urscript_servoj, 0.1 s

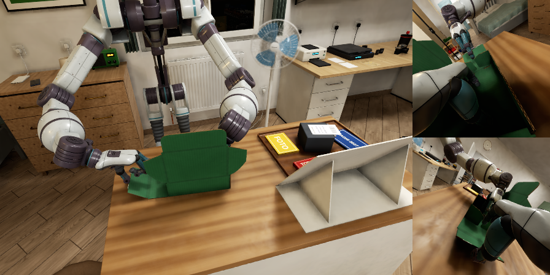R joints 50 39 -45 77 108 -65 -72, 700 -150 45, 4 36 -93, 11 92 37, 52, tips 21 9 153, 21 109 155, 8 54 92. L joints 55 20 -41 68 76 -83 -64, 736 68 22, -4 0 -100, 1 100 0, 61, tips 21 -2 154, 21 -113 154, 9 -54 91. Torso joints 564. Base. Camera 1359 -29 640, -80 16 -57, 23 97 -5
servoj([0.8677, 0.6723, -0.7847, 1.3451, 1.8780, -1.1388, -1.2620]) # right
rq_move(143) # right
set_thumb([0.021, 0.009, 0.153]) # right
set_index([0.021, 0.109, 0.155]) # right
set_middle([0.008, 0.054, 0.092]) # right
servoj([0.9652, 0.3540, -0.7117, 1.1796, 1.3243, -1.4494, -1.1103]) # left
rq_move(124) # left
set_thumb([0.021, -0.002, 0.154]) # left
set_index([0.021, -0.113, 0.154]) # left
set_middle([0.009, -0.054, 0.091]) # left
set_torso([0.564])
set_base([0.000, 0.000, 0.0000])

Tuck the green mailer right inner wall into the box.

servoj([0.8762, 0.6589, -0.7888, 1.3409, 1.8670, -1.1327, -1.2540]) # right
rq_move(142) # right
set_thumb([0.021, 0.004, 0.153]) # right
set_index([0.021, 0.099, 0.155]) # right
set_middle([0.008, 0.054, 0.093]) # right
servoj([0.9603, 0.3500, -0.7129, 1.1593, 1.3205, -1.4371, -1.1279]) # left
rq_move(128) # left
set_thumb([0.021, -0.003, 0.154]) # left
set_index([0.021, -0.112, 0.155]) # left
set_torso([0.563])
